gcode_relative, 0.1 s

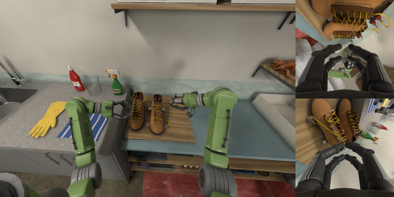R 588 -110 269, 48 63 -61, -2 71 71, 1, tips 19 -8 146, 18 9 147, -18 6 147, -18 -6 147. L 546 154 230, 35 -83 -44, 83 4 56, 15, tips 19 15 146, 18 -15 146, -18 -15 147, -18 15 147. Base. Camera 116 14 719, 74 4 -67, 6 -100 1

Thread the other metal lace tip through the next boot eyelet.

T1 G91 G1 X0.0 Y0.0 Z0.0 A0.0 B0.0 C0.0 S0.0
T2 G91 G1 X0.0 Y0.0 Z0.0 A0.0 B0.0 C0.0 S14.6
